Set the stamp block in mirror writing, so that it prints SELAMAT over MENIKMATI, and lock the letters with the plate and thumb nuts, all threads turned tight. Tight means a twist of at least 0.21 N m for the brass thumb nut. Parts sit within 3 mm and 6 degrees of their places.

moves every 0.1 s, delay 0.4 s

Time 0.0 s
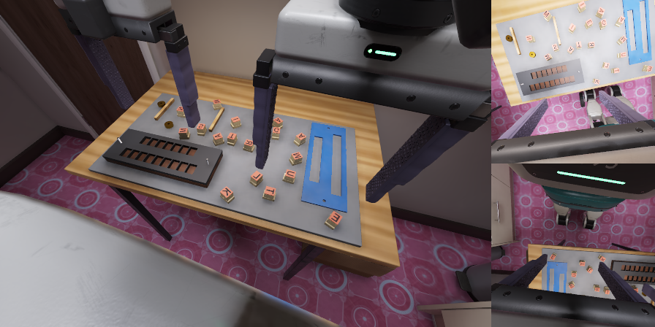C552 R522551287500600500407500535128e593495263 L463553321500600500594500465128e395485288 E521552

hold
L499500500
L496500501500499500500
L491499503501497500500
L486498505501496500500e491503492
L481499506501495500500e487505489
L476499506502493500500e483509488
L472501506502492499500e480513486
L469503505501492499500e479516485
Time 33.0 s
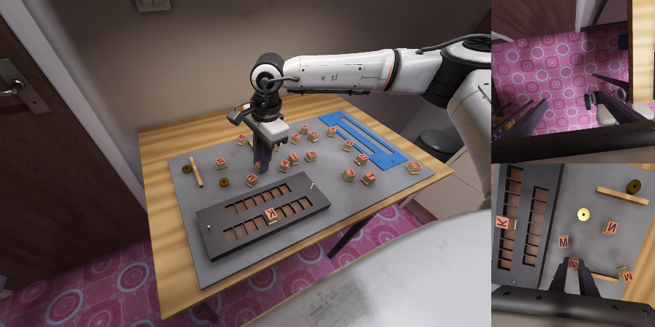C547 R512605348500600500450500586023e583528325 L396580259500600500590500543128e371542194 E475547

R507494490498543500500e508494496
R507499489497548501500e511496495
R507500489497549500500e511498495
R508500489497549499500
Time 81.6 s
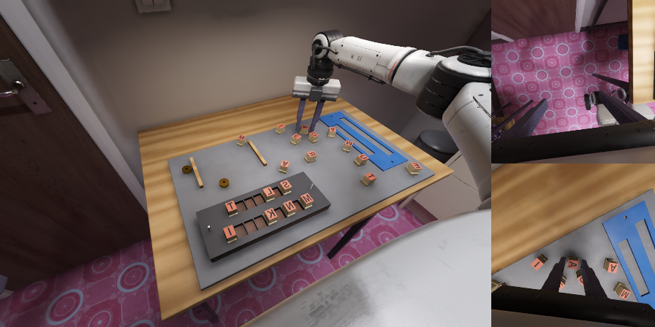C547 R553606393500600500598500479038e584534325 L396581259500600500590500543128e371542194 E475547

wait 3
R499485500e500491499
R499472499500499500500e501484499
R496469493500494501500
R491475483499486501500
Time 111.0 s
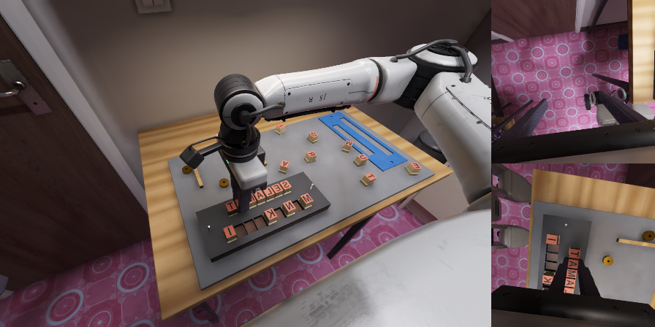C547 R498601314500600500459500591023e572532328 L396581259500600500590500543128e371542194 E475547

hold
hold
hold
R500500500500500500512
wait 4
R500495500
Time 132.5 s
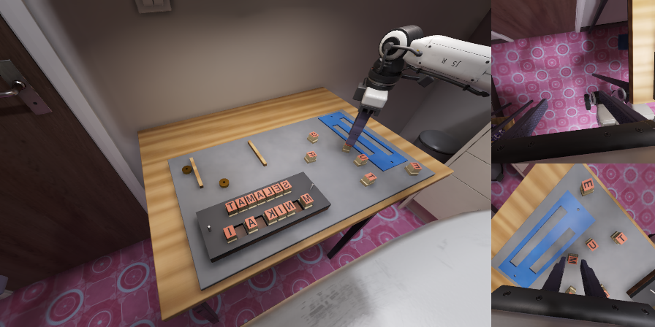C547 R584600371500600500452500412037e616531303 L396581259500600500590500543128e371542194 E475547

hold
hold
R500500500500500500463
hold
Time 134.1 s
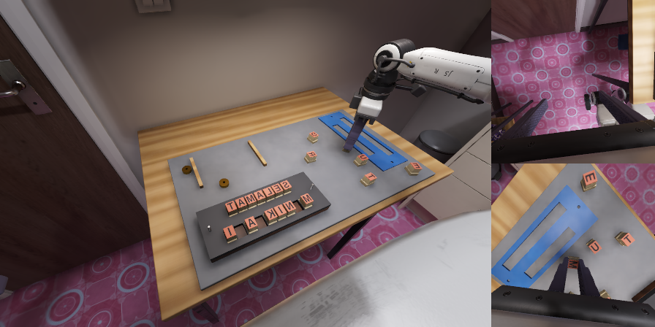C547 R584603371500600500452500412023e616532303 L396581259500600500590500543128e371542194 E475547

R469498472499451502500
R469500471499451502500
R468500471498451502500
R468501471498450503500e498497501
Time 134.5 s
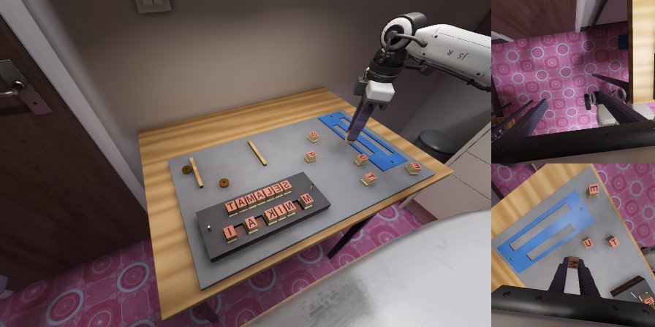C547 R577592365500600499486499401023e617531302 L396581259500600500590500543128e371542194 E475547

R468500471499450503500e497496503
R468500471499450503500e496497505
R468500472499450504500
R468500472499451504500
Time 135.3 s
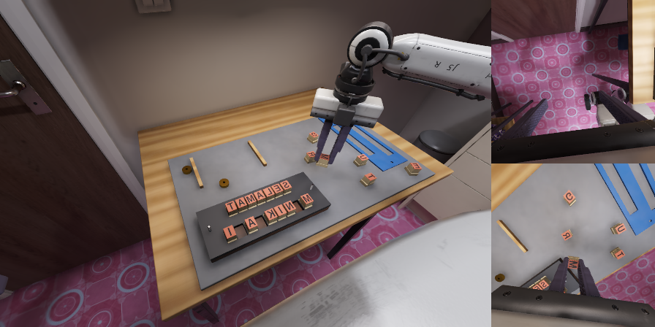C547 R551592341498600495597501474023e615530304 L396581259500600500590500543128e371542194 E475547

R468500471500451505500
R469499472500450505500
R469500472500450506500
R469501472500451506500
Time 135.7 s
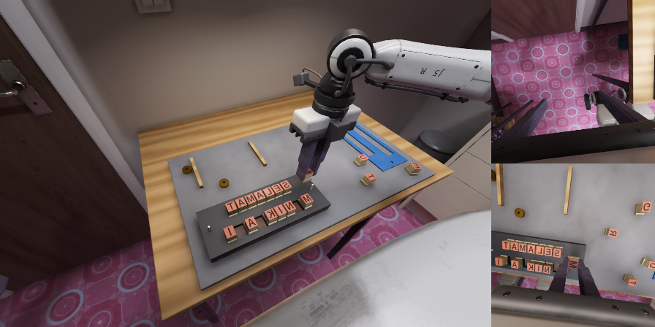C547 R536592328496600493587507549023e610530309 L396581259500600500590500543128e371542194 E475547

R470501473501453506500e472498516
R472501475501458506500e474498514
R480501482500469505500e481498509
R488502489500481503500e488499505
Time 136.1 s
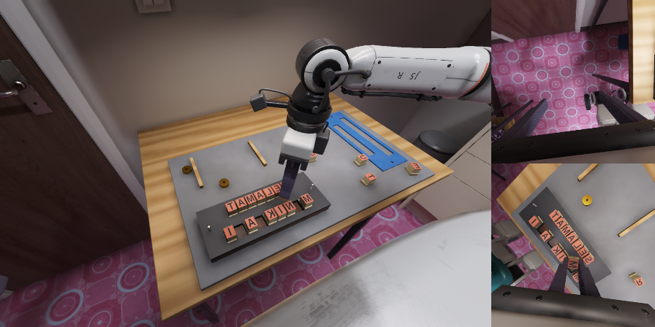C547 R521592314495599490518511598023e597528319 L396581259500600500590500543128e371542194 E475547

R495501495500492502500e494502502
hold
hold
R500501501500500500500
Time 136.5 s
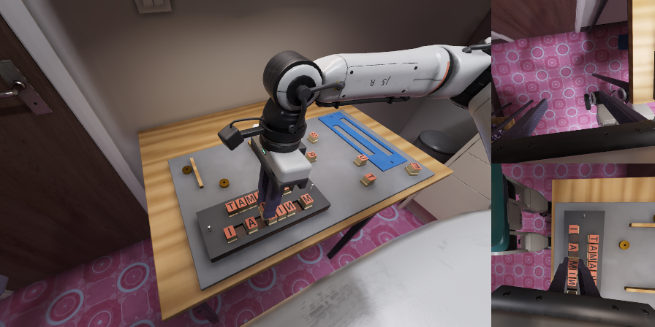C547 R511593305494599488465509593023e589528323 L396581259500600500590500543128e371542194 E475547

hold
hold
R501505500
R500511500
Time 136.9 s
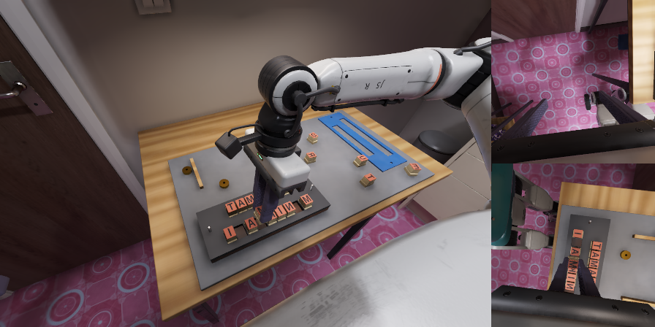C547 R509594303494599488458508591023e588529323 L396582259500600500590500543128e371542194 E475547

R500512499
R500510499
R500507500
R500505501
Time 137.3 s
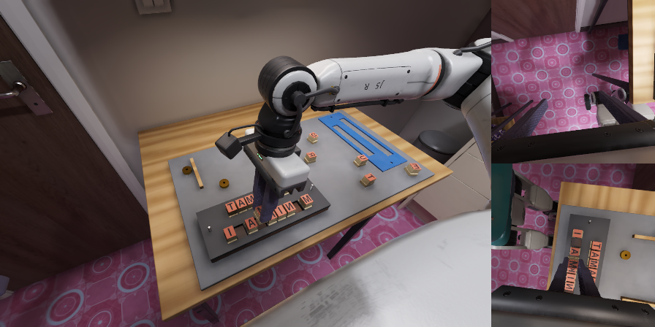C547 R509595304494599488458508590023e588529323 L396582259500600500590500543128e371542194 E475547

R501503502
R501501503
R501502503502500499500
R500503502505500498500
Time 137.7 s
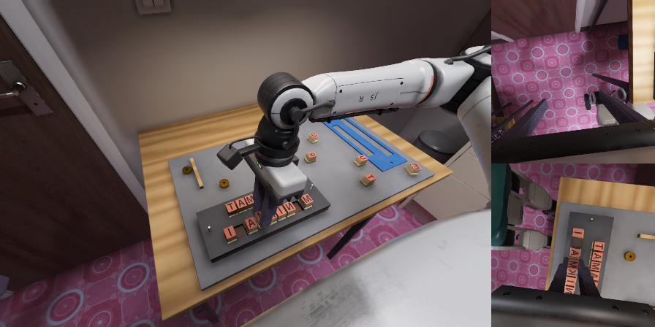C547 R509599303494599488458508591023e588531323 L396582259500600500590500543128e371542194 E475547

R500505501507500496500
R500506501507500496500
R500505500506500497500
R499503500505500498500
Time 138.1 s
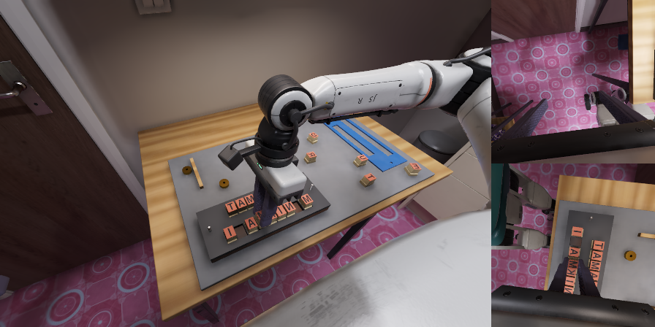C547 R509600304494599488458508591023e588532324 L396582259500600500590500543128e371542194 E475547

R499502500
hold
R500500500
hold
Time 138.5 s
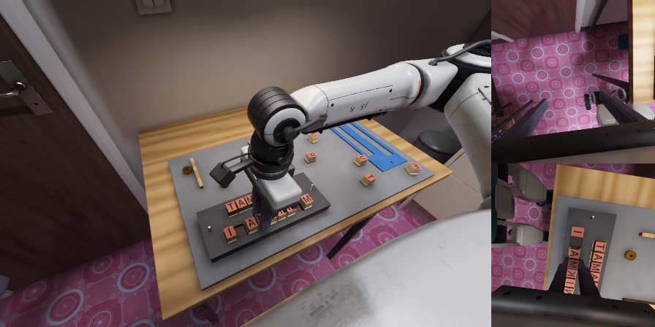C547 R509602304499600499458501591023e581531326 L396582259500600500590500543128e371542194 E475547

R500500500500500500512
hold
hold
hold
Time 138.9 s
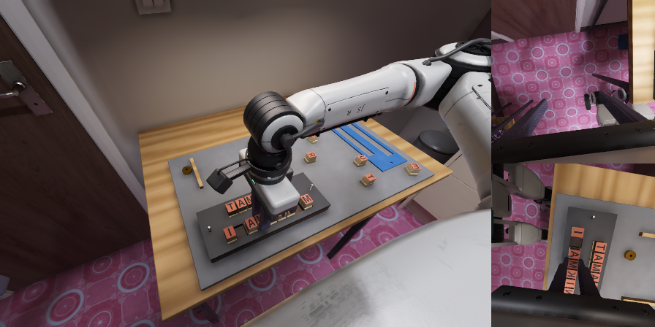C547 R509602303500600500458500591023e581531326 L396582259500600500590500543128e371542194 E475547

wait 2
R500499500
R500491500
R501483500
R508485502500501500503
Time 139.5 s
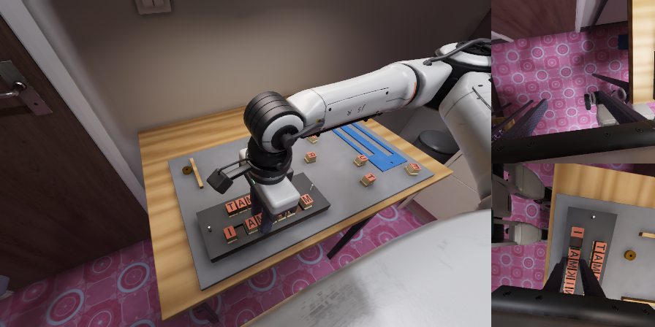C547 R509603303500600500458500591035e581531326 L396582259500600500590500543128e371542194 E475547

R517491507500502500500
R533496513500504500500e539497482
R548499518500506499500
R554500520500506500500
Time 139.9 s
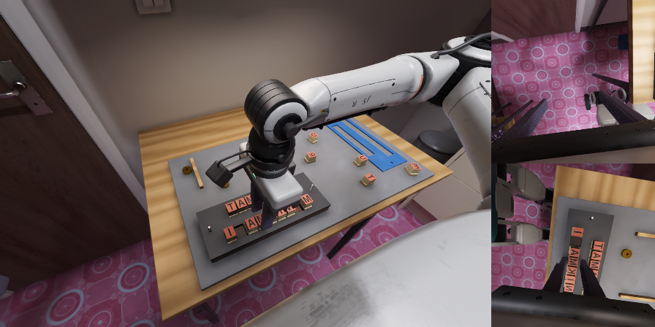C547 R511597304500600500459500591035e583528325 L396582259500600500590500543128e372542194 E475547

R554500520500506500500
R554500520500506499500
R554500520500506499500
R555500520500506499500
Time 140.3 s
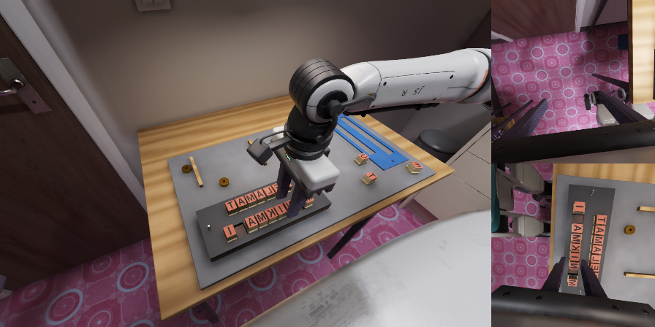C547 R529595311499600500466500594038e605528313 L396580259500600500590500543128e371542194 E475547

R554500521500506499500
R554500521500506499500
R554500521500506499500
R554500521501506499500
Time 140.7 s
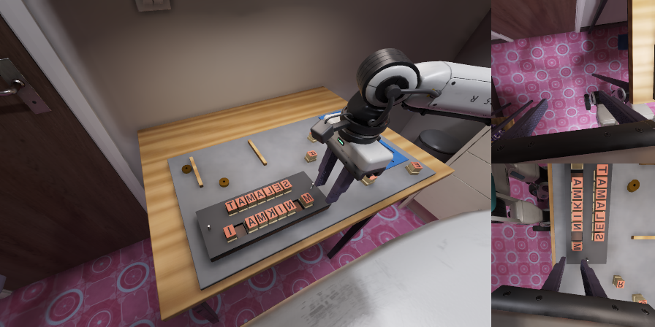C547 R554595320499600500475500597038e624533292 L396580259500600500590500543128e371542194 E475547

R554500521501507499500
R554500521500507499500
R554500521500506499500e502503488
R554501521501506499500e501506493
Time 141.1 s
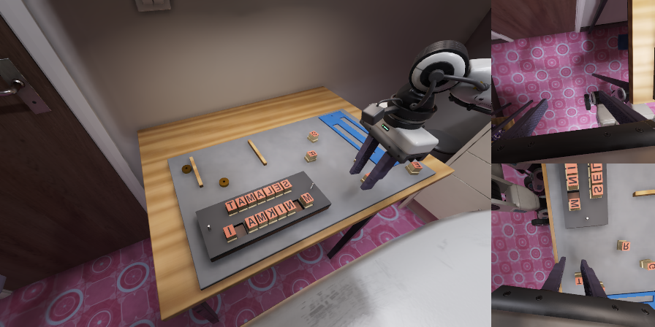C547 R575595328499600500483500599038e630535280 L396580259500600500590500543128e371542194 E475547

R553501521501506499500
R551502519500506499500
R546502518500505499500
R533502514501504499500
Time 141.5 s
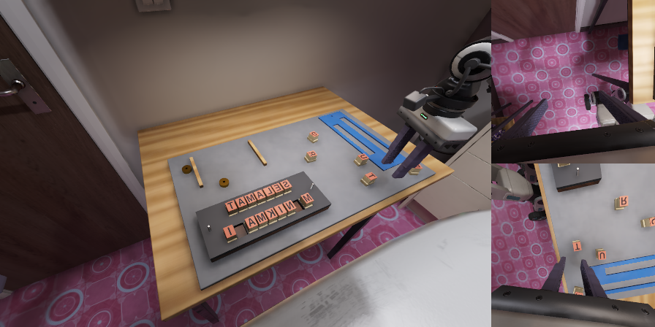C547 R602595339499600500494500600038e633537270 L396581259500600500590500543128e371542194 E475547

R520502510
R508501506
R502500502
R500500500500500499500
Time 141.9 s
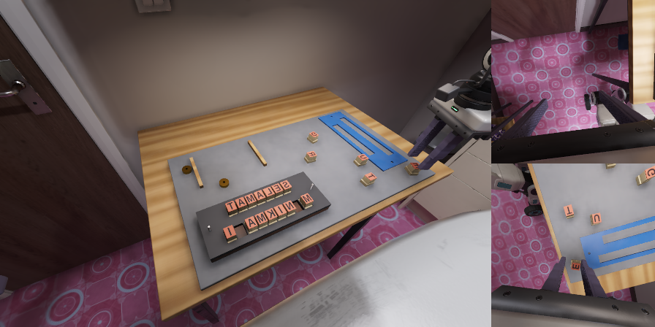C547 R622596345499600499502501600038e632536272 L396581259500600500590500543128e371542194 E475547

hold
R499501500
R500507500
R500513500500499500500
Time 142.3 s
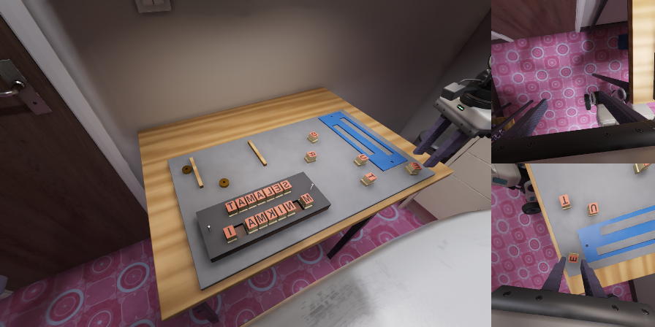C547 R624597347500600500502500600038e632536272 L396581259500600500590500543128e371542194 E475547

R500516500
R500516500
R500513500
R500509500
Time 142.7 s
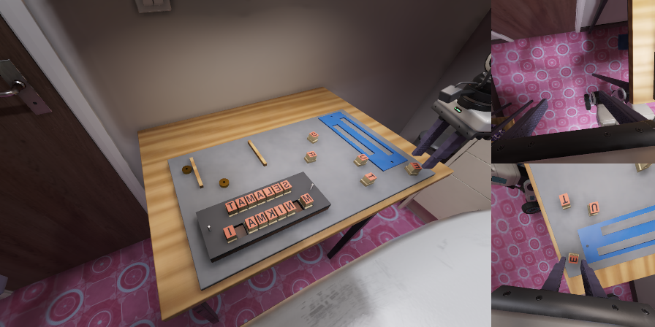C547 R624600347500600500502500600038e632536272 L396581259500600500590500543128e371542194 E475547

hold
R500501501
R500500501500500500462
R500500500
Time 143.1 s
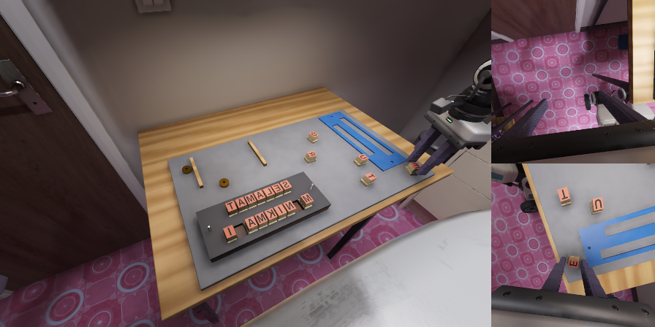C547 R624605347500600500501500600038e632536272 L396581259500600500590500543128e371542194 E475547

hold
hold
hold
hold
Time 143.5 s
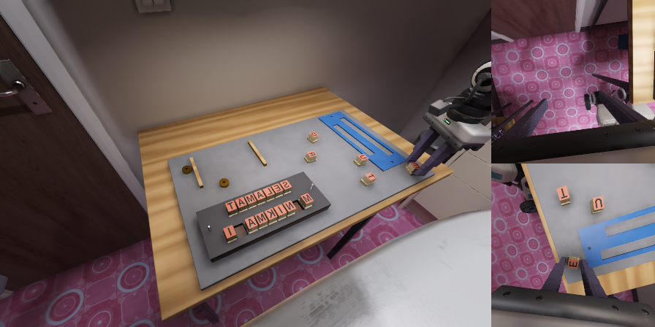C547 R624606347500600500501500600038e632536272 L396581259500600500590500543128e371542194 E475547

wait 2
R500485500
R499471500e499503501
R492470497500499500500
R482476494499498500500
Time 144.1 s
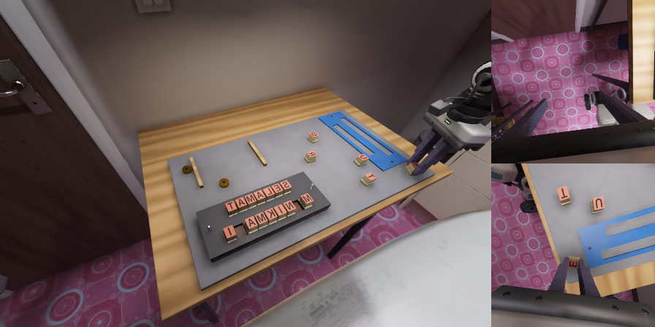C547 R624606347500600500501500600023e632536272 L396581259500600500590500543128e371542194 E475547

R466485488498496501500
R451494483498493501500
R446499480497492501500
R445500480497492502500e498500507
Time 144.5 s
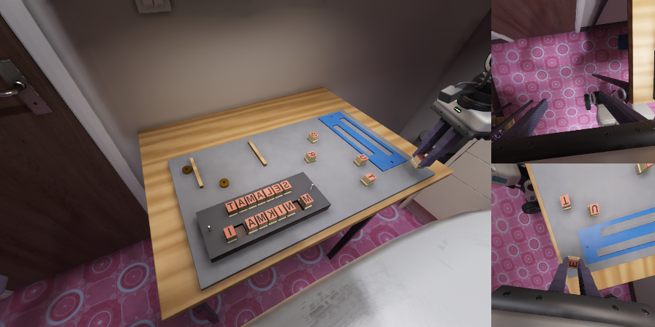C547 R622595346500600500500500600023e632537272 L396581259500600500590500543128e371542194 E475547

R444501480497493503500e497501510
R444501480497493503500e495500515
R444500481498492503500
R444500481498492503500
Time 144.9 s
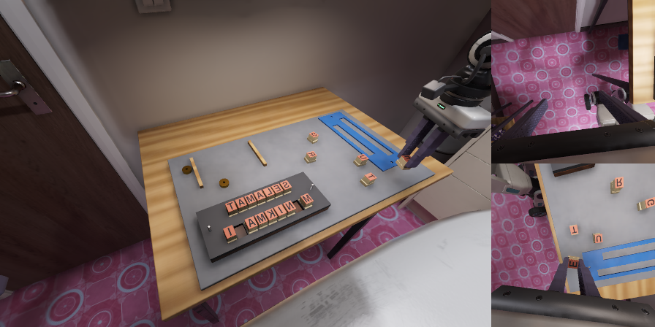C547 R601592339500600497490503599023e632536274 L396581259500600500590500543128e371542194 E475547

R444501480497493502500
R444501480497493502500
R444500481498492503500
R445500481498492503500
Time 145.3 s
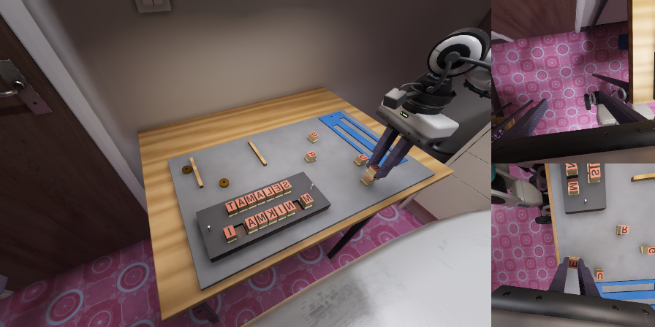C547 R576592330497600494478505598023e629535282 L396581259500600500590500543128e371542194 E475547

R447501481498493503500
R452502483498494503500e472492532
R465502488499496502500
R479501493499497502500
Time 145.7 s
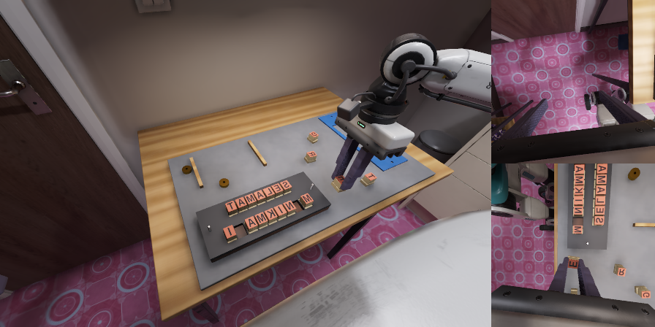C547 R555592322496600491468507595023e623533293 L396581259500600500590500543128e371542194 E475547

R490501496
hold
hold
hold
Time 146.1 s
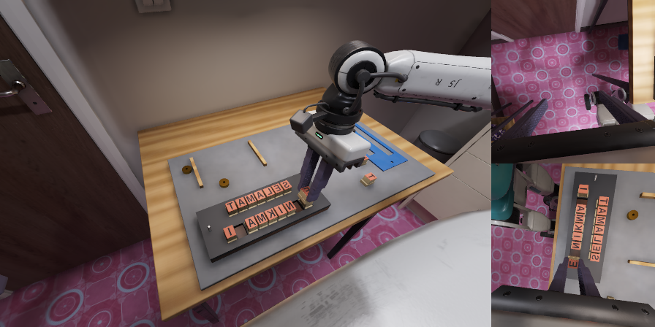C547 R534593314495599488459509591023e611530309 L396581259500600500590500543128e372542194 E475547

R501505501
R501511501
R500512500
R500510500501500500500
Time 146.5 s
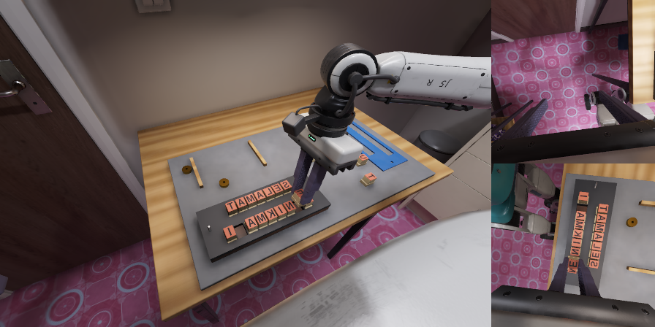C547 R532593314494599487458509591023e610530309 L396581259500600500590500543128e371542194 E475547

R500508500
R500505500
R501503502
R501501503
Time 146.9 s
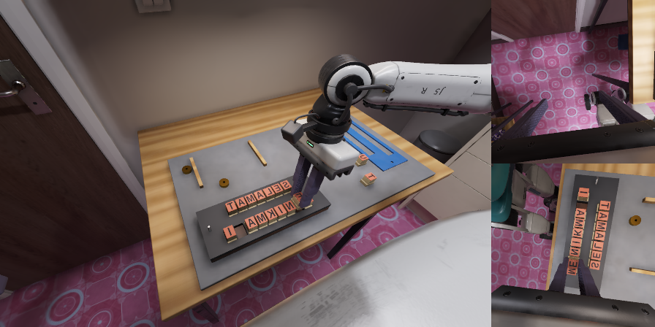C547 R532597314494599488458509591023e610531309 L396581259500600500590500543128e371542194 E475547

R501501503502500499500
R500503503505500498500
R500505502506500497500
R499506501507500496500
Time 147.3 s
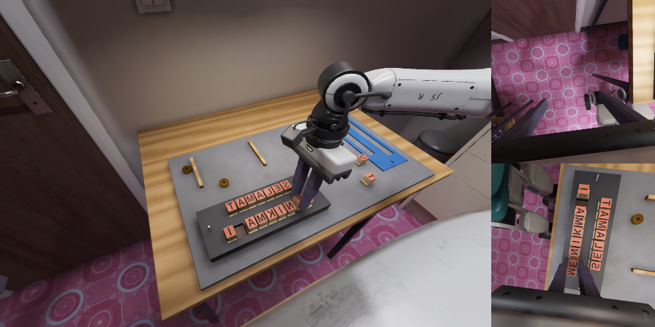C547 R532599314494599488458509591023e610532309 L396581259500600500590500543128e371542194 E475547

R499505500507500497500
R499504500505500498500
hold
R499500500501500500500
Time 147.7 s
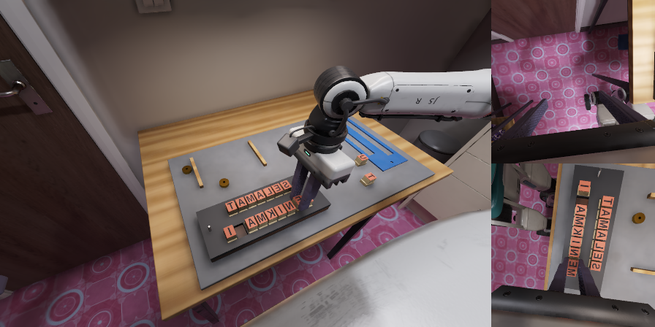C547 R532601314498600495458503591023e608532311 L396581259500600500590500543128e371542194 E475547

hold
hold
R500500501500500500512
hold
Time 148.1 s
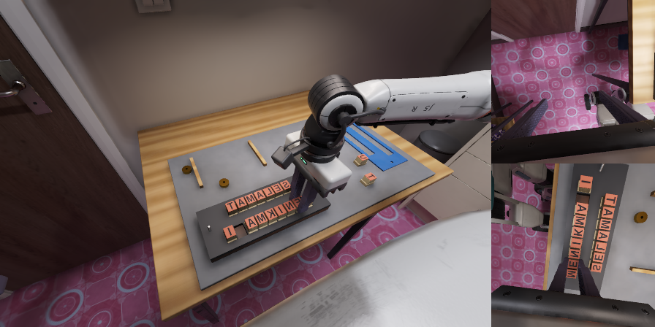C547 R532602314500600500459500591023e607532312 L396581259500600500590500543128e371542194 E475547

hold
hold
R500499499
R500491499
R501484500500501500500
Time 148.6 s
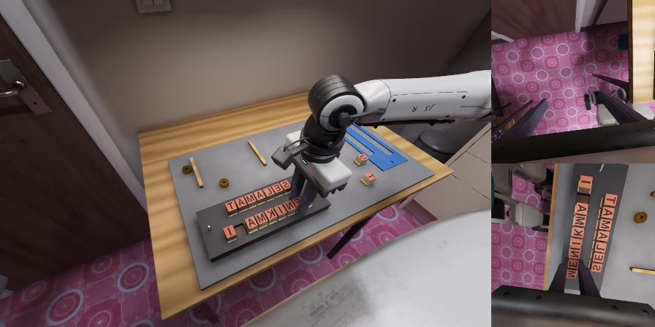C547 R532602314500600500459500591030e607532312 L396581259500600500590500543128e371542194 E475547

R508486503500507500500
R518491508500515500503
R534496514500528500500
R548499520500539500500
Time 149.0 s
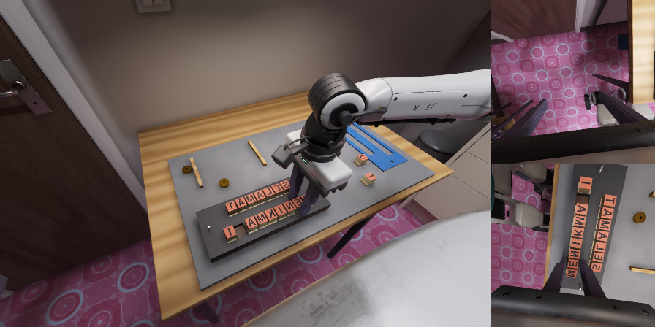C547 R532599314500600500459500591035e607531311 L396581259500600500590500543128e371542194 E475547

R554500522500544500500
R554500523500545499500
R554500523500545499500
R554501523500545500500
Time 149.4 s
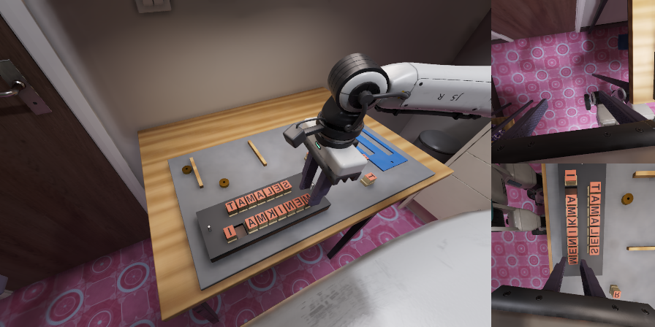C547 R541596318500600500482500598037e615531304 L396581259500600500590500543128e371542194 E475547

R552502521500543499500e511505473
R546502519500538499500e506505482
R533502515501528499500e503504488
R521502509501517499500
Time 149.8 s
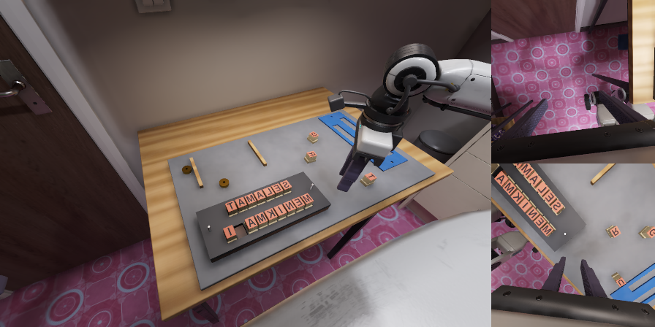C547 R568596329500600500557500582038e629534283 L396581259500600500590500543128e371542194 E475547

R509501504500507499500
hold
hold
R500500500
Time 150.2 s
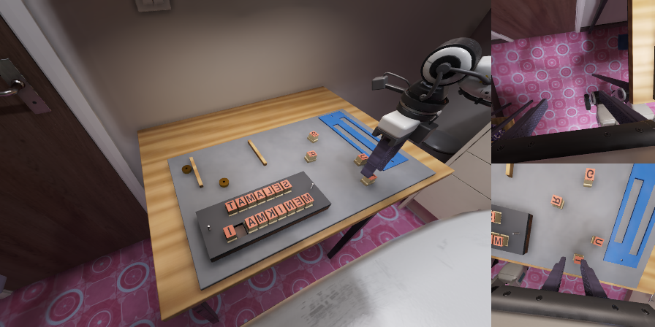C547 R585596336499600500590501543038e631536276 L396580259500600500590500543128e371542194 E475547

R500501500
R500507500
R500514500
R500517500
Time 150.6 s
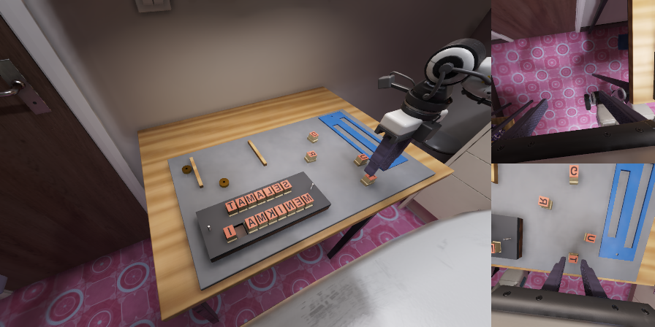C547 R587596337500600500592500540038e631536277 L396581259500600500590500543128e371542194 E475547

R500516500
R500512500
R500509500
hold
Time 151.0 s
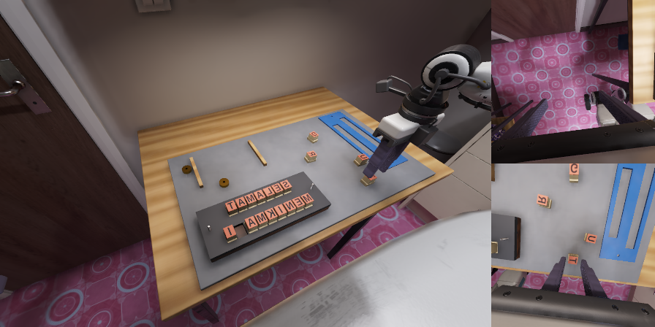C547 R587601337500600500591500541038e631535277 L396581259500600500590500543128e371542194 E475547

hold
R500500500501500500462
hold
hold
